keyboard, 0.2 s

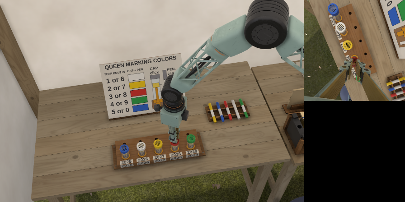R 22 1402 934, 0 100 0, 37 0 93, 14. Base. Camera 1540, -5 77 64, 100 6 0

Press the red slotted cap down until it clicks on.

> f2
